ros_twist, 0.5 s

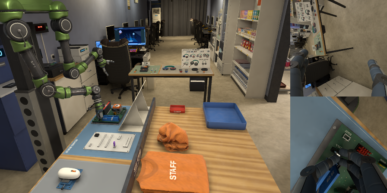R 347 79 860, -14 21 -97, -63 73 26, 0, tips 0 -6 142, 12 9 146, -12 6 145. L 265 635 1122, 32 71 -62, -25 -57 -78, 126, tips 0 75 145, 12 -74 147, -12 -74 147. Base. Camera 987 -1220 1624, -18 90 -39, 98 17 -5

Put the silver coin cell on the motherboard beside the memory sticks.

right_twist: {linear: {x: -0.001, y: 0.002, z: 0.042}, angular: {x: -0.02, y: -0.01, z: -0.05}}
right_gripper: {position: 0.054}
right_thumb: {thumb_x: 0.000, thumb_y: -0.063, thumb_z: 0.004}
right_index: {index_x: 0.000, index_y: 0.041, index_z: 0.001}
right_middle: {middle_x: 0.000, middle_y: 0.044, middle_z: 0.003}
left_twist: {linear: {x: 0.000, y: 0.000, z: 0.000}, angular: {x: 0.00, y: 0.00, z: 0.00}}
left_gripper: {position: 0.126}
left_thumb: {thumb_x: 0.000, thumb_y: 0.000, thumb_z: 0.000}
left_index: {index_x: 0.000, index_y: 0.000, index_z: 0.000}
left_middle: {middle_x: 0.000, middle_y: 0.000, middle_z: 0.000}
cmd_vel: {linear: {x: 0.000, y: 0.000}, angular: {z: 0.000}}
